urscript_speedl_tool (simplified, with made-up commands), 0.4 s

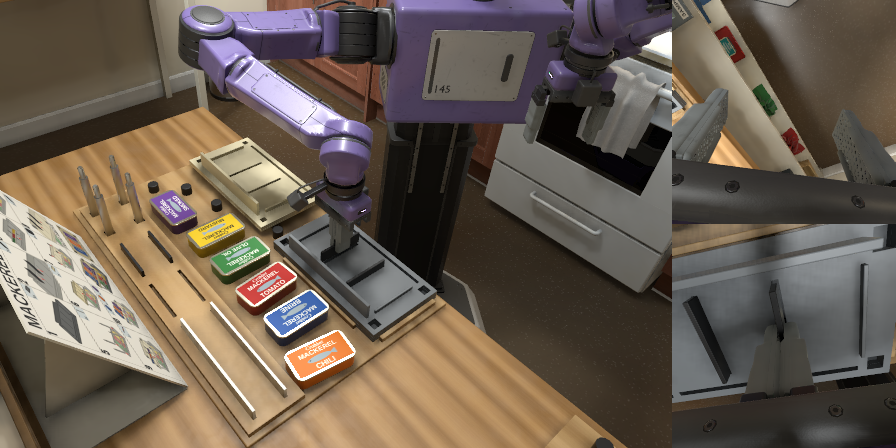R 36 697 728, 0 100 0, -64 0 77, 4. L 403 499 805, 0 100 0, 100 0 4, 94. Base. Camera 757, 3 67 74, 100 -4 0

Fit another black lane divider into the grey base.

right: speedl(in_tool([0.000, 0.000, 0.005, 0.00, 0.00, -0.02]), a=5)
right: rq_move(255)
left: speedl(in_tool([0.000, 0.000, 0.000, 0.00, 0.00, 0.00]), a=5)
left: rq_move(0)
set_base([0.000, 0.000, 0.000])
